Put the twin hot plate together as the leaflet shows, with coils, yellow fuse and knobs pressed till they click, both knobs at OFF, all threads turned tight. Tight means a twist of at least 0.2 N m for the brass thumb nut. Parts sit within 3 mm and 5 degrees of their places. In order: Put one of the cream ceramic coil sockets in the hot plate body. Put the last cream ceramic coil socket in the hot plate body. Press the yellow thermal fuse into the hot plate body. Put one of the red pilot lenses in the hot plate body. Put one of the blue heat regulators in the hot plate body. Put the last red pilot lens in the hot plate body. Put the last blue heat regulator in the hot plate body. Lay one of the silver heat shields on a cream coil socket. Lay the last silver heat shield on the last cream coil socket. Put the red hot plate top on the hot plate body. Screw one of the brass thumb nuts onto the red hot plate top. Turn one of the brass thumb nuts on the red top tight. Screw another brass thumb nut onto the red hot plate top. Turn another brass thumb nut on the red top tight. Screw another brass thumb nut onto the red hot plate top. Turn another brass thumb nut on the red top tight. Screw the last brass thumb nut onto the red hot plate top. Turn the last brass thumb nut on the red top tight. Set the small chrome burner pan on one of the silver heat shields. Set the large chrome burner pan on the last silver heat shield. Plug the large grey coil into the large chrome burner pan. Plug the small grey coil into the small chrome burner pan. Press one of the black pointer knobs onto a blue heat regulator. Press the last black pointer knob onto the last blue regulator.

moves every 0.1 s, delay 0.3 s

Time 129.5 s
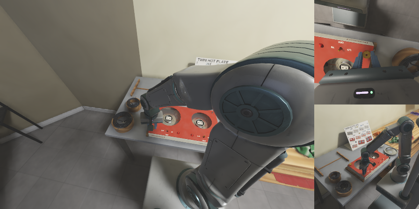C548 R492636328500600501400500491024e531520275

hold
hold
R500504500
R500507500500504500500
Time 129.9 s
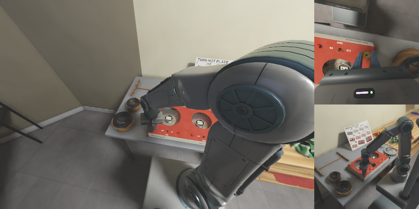C548 R492637328500600501400500491024e531520275

R500506500500524500500
R500502500500545500500
R500501500500558501500
R500501500500561501500
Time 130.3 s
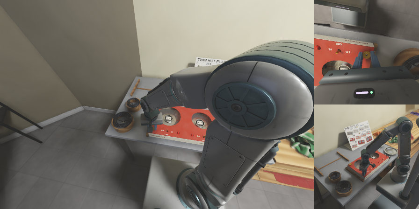C548 R493639328500600501400500503023e530520276

R500501500500561500500e495501497
R500501501500561500500
R500501501501561500500
R500501501501561500500
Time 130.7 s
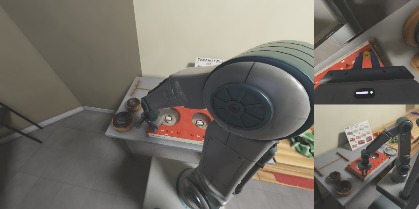C548 R493639328500600501435499576023e529520276

R500501501501561500500
R500501501501561500500
R500501501501561501500
R500501501501561500500
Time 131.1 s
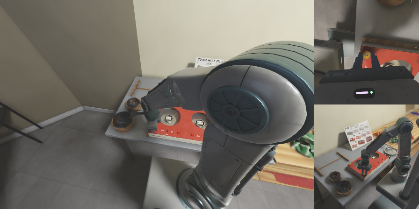C548 R493639328500600501514499599023e528520275

R500501502501561500500
R500501502501561500500
R500501502501561500500
R500501502501561500500
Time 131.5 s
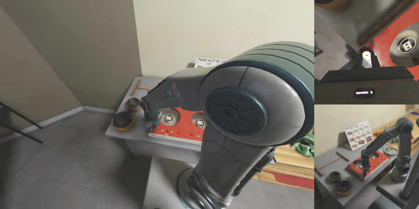C548 R493639327500600500584500554023e527520275

R501501502501561500500
R501501502501561500500
R501501502501561500500
R501501502501561500500
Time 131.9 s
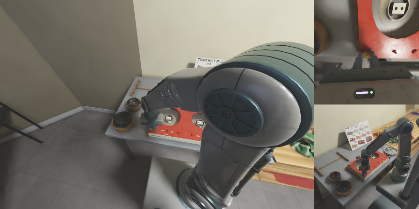C548 R492639327500600500596500472023e527520274

R501500501501561499500
R501500501501560499500
R501500501501551500500
R501500501501540500512
